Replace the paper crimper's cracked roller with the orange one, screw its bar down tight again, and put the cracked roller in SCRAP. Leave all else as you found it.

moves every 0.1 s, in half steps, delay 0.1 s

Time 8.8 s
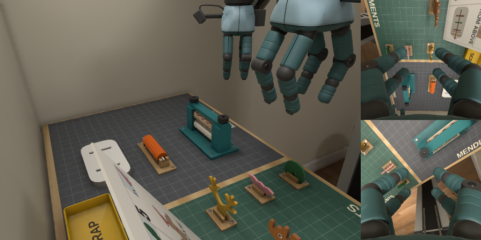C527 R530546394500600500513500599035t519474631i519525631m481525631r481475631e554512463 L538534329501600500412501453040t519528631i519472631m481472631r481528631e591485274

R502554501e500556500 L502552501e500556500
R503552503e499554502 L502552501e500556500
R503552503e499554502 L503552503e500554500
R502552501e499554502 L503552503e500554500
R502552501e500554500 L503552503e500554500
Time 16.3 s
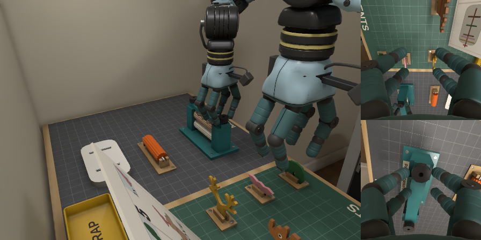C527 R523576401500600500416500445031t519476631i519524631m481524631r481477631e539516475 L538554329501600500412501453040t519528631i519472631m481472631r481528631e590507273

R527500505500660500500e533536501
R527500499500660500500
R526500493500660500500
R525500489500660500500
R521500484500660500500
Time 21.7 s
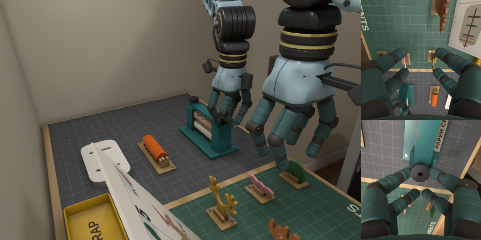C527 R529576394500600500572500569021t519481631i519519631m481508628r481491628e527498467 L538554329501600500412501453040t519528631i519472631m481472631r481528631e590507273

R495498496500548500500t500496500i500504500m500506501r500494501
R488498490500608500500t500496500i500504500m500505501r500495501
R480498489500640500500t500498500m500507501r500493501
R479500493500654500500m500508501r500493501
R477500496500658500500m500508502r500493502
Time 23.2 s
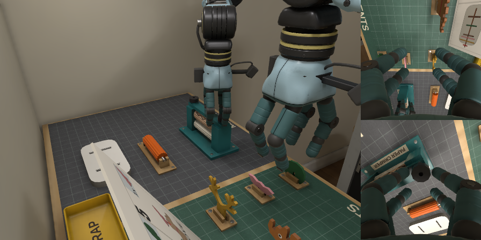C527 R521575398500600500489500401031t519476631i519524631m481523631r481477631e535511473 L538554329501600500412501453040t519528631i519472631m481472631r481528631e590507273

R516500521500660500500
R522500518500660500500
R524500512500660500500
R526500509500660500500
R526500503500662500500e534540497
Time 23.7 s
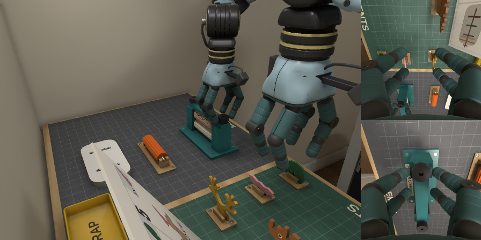C527 R524575401500600500407500464031t519476631i519524631m481523631r481477631e541517476 L538554329501600500412501453040t519528631i519472631m481472631r481528631e591506273

R527498496500662500500e533540491
R526498490500660500500
R523500485500660500500
R520500483500660500500
R515500479500660500500
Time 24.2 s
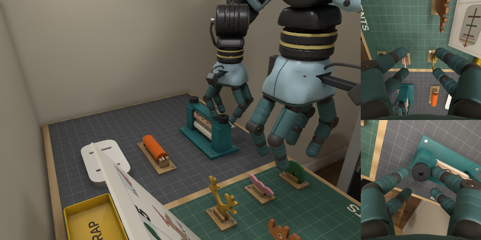C527 R529575401500600500426500567032t519476631i519524631m481523631r481477631e548526475 L538554329501600500412501453040t519528631i519472631m481472631r481528631e590507273

R510500482500638500500t500505500i500494500m500496500r500505500e535540464
R506500487500598500500e523526472
R502500494502556501500t500505500m500496500r500505500
Rt500501500i500498500m500499500r500501500
R502500501500510500500t500509496i500485494m500487495r500513495
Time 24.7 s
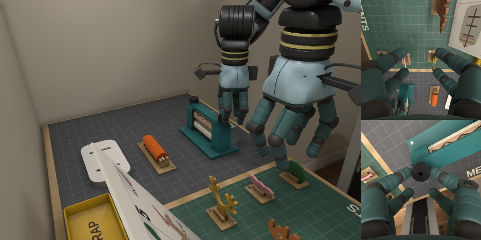C527 R531575397500600500501500600024t519480631i519520632m481520631r481481631e555533469 L538554329501600500412501453040t519528631i519472631m481472631r481528631e590507273

Rt500518492i500473487m500475488r500525488
R502498501t500521490i500469483m500472485r500528485
R502498501t500519492i500471486m500482491r500518491
Rm500487494r500513493
R501498506500474500500t500518493i500473487m500489495r500511494
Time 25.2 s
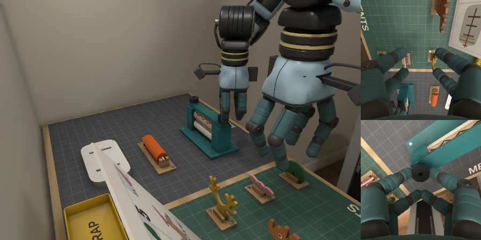C527 R531576397500600500505500600020t519482630i519518631m481506625r481495625e555533468 L538554329501600500412501453040t519528631i519472631m481472631r481528631e590507273

R500498513500426500500t500517494i500475488m500490495r500510495
R498498519500384500500t500516495i500476490m500491496r500509496
R494498523499356502500t500515495i500477490m500492496r500508496e457452537
R488498521499346502500t500514495i500478491m500493497r500507497
R483498520500342500500t500512496i500480492m500495498r500505498
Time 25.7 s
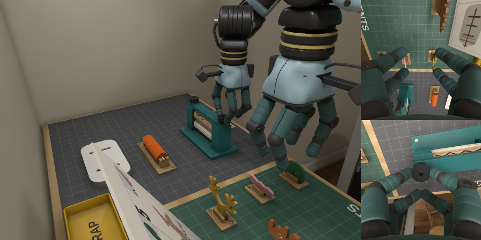C527 R530575399500600500456500590020t519482631i519518631m481506626r481495626e551529472 L538554329500600500412500453040t519528631i519472631m481472631r481528631e590507273

R480498515500340500500t500511496i500482493m500497499r500503499
R477498509500340500500t500510497i500483494m500498500r500502499
R476498504500340500500t500509497i500485495m500499500r500501500
R476498498500340500500t500508497i500486495m500500501r500500501e462456499
R477498494500340500500i500487495m500501500r500499500e461456494
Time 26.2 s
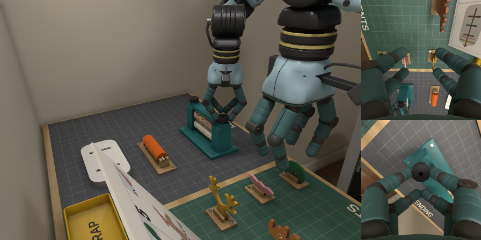C527 R526575402500600500400500503020t519482631i519519631m481507627r481494627e543520476 L538554329501600500412500453040t519528631i519472631m481472631r481528631e590507273

R479498488500340500500t499507498i500488496m500502500r500499500
R483498483500340500500t499506498m500502500r500498500
R488498480500340500500t500507498i500487496m500501500r500499500
R494498476500338500500t500509497i500485495m500498499r500502499
R499498476500338500500t500511497i500483494m500495498r500505498
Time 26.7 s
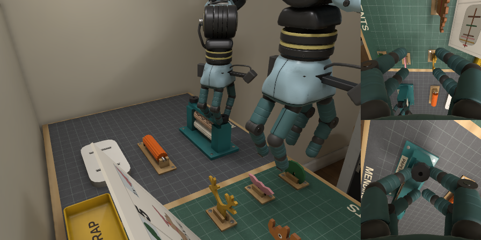C527 R522575399500600500452500412021t518481631i519519631m481509628r481492628e536513474 L538554329501600500412501453040t519528631i519472631m481472631r481528631e590507273

R505498475500340500500t500511496i500482493m500494498r500506498
R511498478500340500500m500496498r500504498e474468476
R515498479500340500500t500510497i500484494m500498499r500502499
R520498483500340500500
R523498488500340500500t500509497i500486495m500499500r500501500
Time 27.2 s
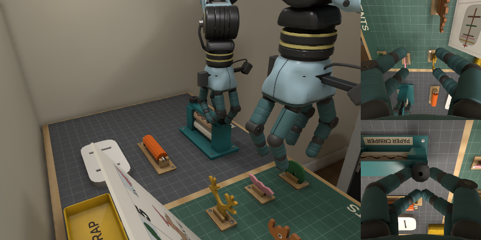C527 R522575394500600500557500418020t519481631i519518631m481507627r481494627e531507469 L538554329501600500412501453040t519528631i519472631m481472631r481528631e590507273

R525498492500340500500
R528498497500340500500m500500501r500500501
R529498503500340500500t500508498i500487496
R526498509500340500500e487466497
R524498515500340500500i500488496m500501500r500499500e487464500
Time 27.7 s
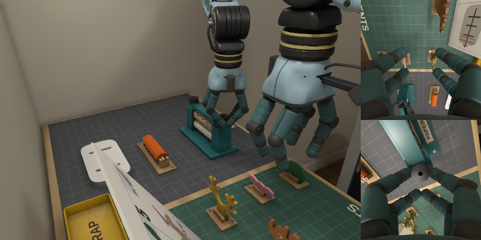C527 R526575392500600500599500513021t519481631i519518631m481508628r481493628e528502467 L538554329501600500412501453040t519528631i519472631m481472631r481528631e590507273

R520498514500362500500t500504499i500494498
R513500513500402500500t500500499i500500499m500500499r500500499
R505500507500470500500t500498500i500502500m500502500r500498500
R495498496500546500500t500496500i500504500m500504501r500496501
R488498490500606500500t500496500i500504500m500505501r500495501
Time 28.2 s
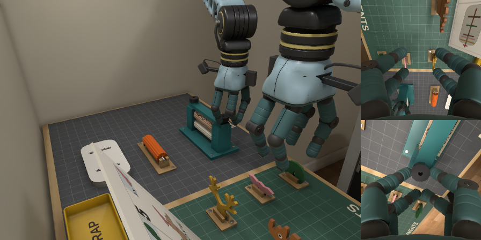C527 R530575394500600500559500581024t519480631i519520631m481509628r481492628e526497467 L538554329501600500412501453040t519528631i519472631m481472631r481528631e590507273

R482498488500640500500i500503500
R481500492500654500500t499500500m500508501r500491501
R477500496500660500500t500501500m500509502r500490502e510526500
R477500502500660500500m500508502r500491502
R477500509500660500500m500506502r500494502
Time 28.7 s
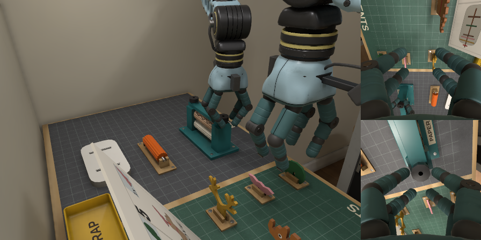C527 R526575392500600500600500508030t518477631i519523631m481517629r481483629e528502467 L538554329501600500412501453040t519528631i519472631m481472631r481528631e590507273

R479500513500660500500
R482500519500660500500t500499500
R487500523500660500500r500499500
R490500525500660500500m500501500r500499500
R497500526500660500500e522524523
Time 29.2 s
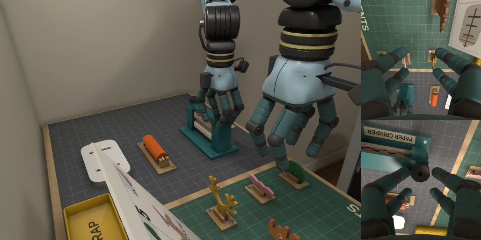C527 R522575395501600500552500415031t519476631i519523631m481523631r481477631e531507470 L538554329501600500412501453040t519528631i519472631m481472631r481528631e590507273

R501498527500660500500
R507498526500660500500
R514500524502660501500
R518500522502660501500
R522500518502660501500
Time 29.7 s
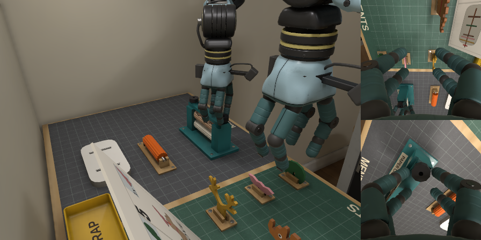C527 R522575400501600500448500415031t519476631i519523631m481523631r481477631e537513474 L538554329501600500412501453040t519528631i519472631m481472631r481528631e590507273

R524500512500662500500e532532511
R526500506500662500500
R527500502500660500500
R528500497500660500500
R525500492500660500500
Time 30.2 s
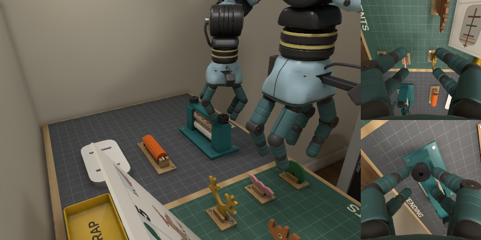C527 R526575402500600500400500508031t519476631i519524631m481523631r481477631e543520476 L538554329501600500412501453040t519528631i519472631m481472631r481528631e590506273

R523500488500660500500e536546478
R520500483500660500500e537546471
R515498479502660501500e538546464
R509498479502638501500t500505500i500495500m500495500r500505500e535540464
R506498487502598501500
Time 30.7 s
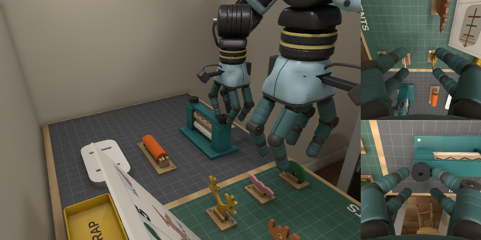C527 R530575399500600500461500592031t519476631i519524631m481523631r481477631e551529472 L538554329501600500412501453040t519528631i519472631m481472631r481528631e590507273

R504500493500556500500t500505500i500495500m500495500r500505500
R501500498500526500500i500496499m500496499r500504499
Rt500511496i500481493m500483493r500517493
Rt500519491i500469484m500472485r500528485
Rt500520491i500469484m500474486r500526486
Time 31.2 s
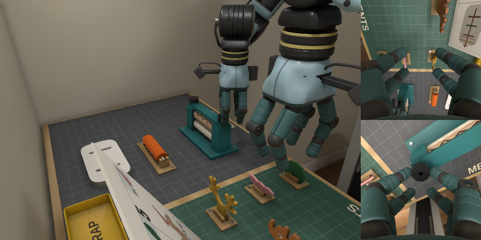C527 R531575397500600500505500600022t519481631i519519631m481515630r481485630e554533468 L538554329501600500412501453040t519528631i519472631m481472631r481528631e590507273

Ri500471486m500485492r500515492
Rt500518494i500473488m500488495r500512495
R501498506499474502500t500516494i500475489m500490495r500510495
R500498513499428502500i500476490m500490496r500510496
R496498520499384502500t500514495i500478491m500492496r500508496
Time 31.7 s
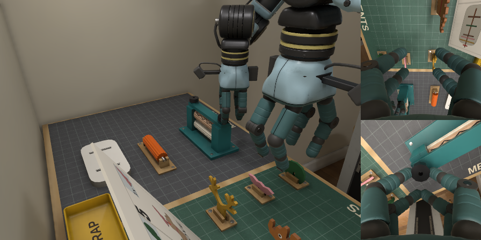C527 R531575397500600500502500600020t519482630i519518631m481506626r481495626e554533469 L538554329501600500412501453040t519528631i519472631m481472631r481528631e590507273

R494498523500356500500t500512496i500480492m500494498r500506498e458454535
R487498523500344500500t500511496i500482493m500496498r500504498e455448533
R483498520500342500500t500510497i500483494m500497499r500503499e456448528
R480498515500340500500t499509497i500485494m500498499r500502499e459450521
R477498509500340500500i500486495m500499499r500501499e460452514
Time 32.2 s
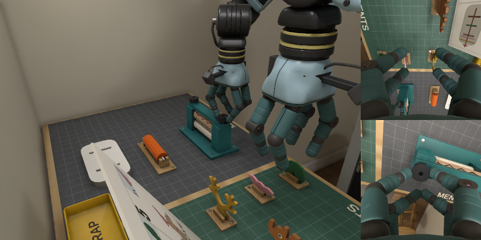C527 R529575401500600500423500563020t519482630i519518631m481506627r481494627e547525475 L538554329501600500412500453040t519528631i519472631m481472631r481528631e590507273

R476498504500340500500t500508498m500499500r500501500
R477498499500340500500i500487496
R477498494500340500500m500499500
R480498489500340500500r500501500
R483500483500340500500t500507498i500488496m500501500r500499500
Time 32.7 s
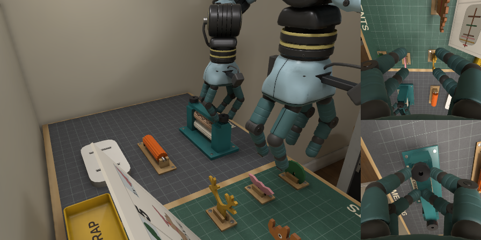C527 R524575402500600500408500460021t519481631i519519631m481507628r481493628e540516476 L538554329501600500412501453040t519528631i519472631m481472631r481528631e590506273

R488500480500340500500t500506499i500490497m500502501r500498501
R494500476500338500500t499505499i500491497m500503501r500497501e466466475
R499498476500338500500i500492498m500503501r500497501
R505498475500340500500t500504499i500493498m500504501r500496501
R509498476500340500500i500494498
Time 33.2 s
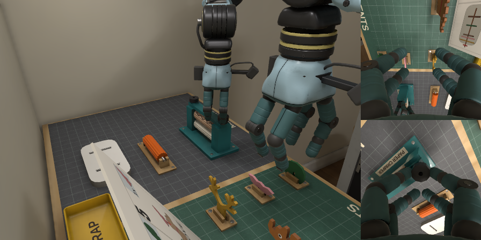C527 R521575397500600500494500400022t518481631i519519631m481510628r481491629e534510472 L538554329501600500412501453040t519528631i519472631m481472631r481528631e590507273

R515500479500340500500
R520500483500340500500t500505498i500492497m500499500r500501500
R524500486500340500500t500506498i500490497m500497499r500503499e481470482
R526498490500340500500t500508497i500489496m500496498r500504498
R527498496500340500500t500509497i500487496m500495498r500505498
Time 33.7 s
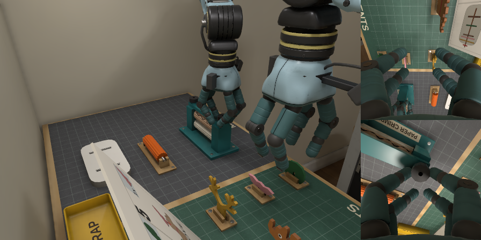C527 R523575393500600500586500449021t519481631i519519631m481511629r481489629e529505468 L538554329501600500412500453040t519528631i519472631m481472631r481528631e590507273

R527498502500340500500
R526498509500340500500t499510497i500486496m500496499r500504499
R525498513500340500500i500486495
R520498514498362499500t500505499i500493498m500499500r500501500
R514500511500402500500t501500500i500500499m500501500r500499500
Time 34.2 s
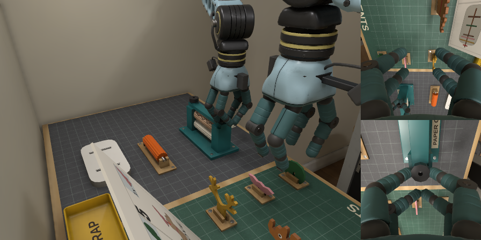C527 R528575393500600500584500554021t519481631i519518631m481507627r481493628e527499467 L538554329501600500412501453040t519528631i519472631m481472631r481528631e590506273

R506500505500470500500t501498500i500502500m500503500r500497500
R495500496500546500500t500496500i500504500m500505500r500495500e501506496
R488498490500606500500t500496500i500504500m500505500r500495500
R482498488500640500500
R481500492500654500500t499500500m500508502r500492502
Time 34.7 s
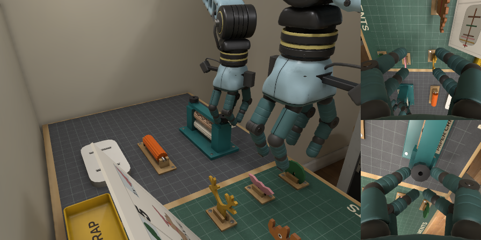C527 R529575394500600500576500566028t519477631i519522631m481511628r481489628e527498467 L538554329501600500412501453040t519528631i519472631m481472631r481528631e591506273

R476500498500660500500t499500500m500509503r500491503
R476500504500660500500m500509503r500491503e512526507
R477500509500660500500r500494502e512524510
R479500513499660502500r500496501e514522514
R482498519499660502500m500502500
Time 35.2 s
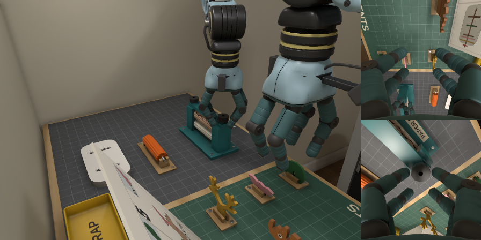C527 R524575393501600500594500465031t519476631i519524631m481521631r481479631e529504467 L538554329501600500412501453040t519528631i519472631m481472631r481528631e590507273

R488500521500660500500
R492500525500660500500m500501500r500499500
R497500526500660500500
R501500527500660500500
R507500526500660500500e525526523
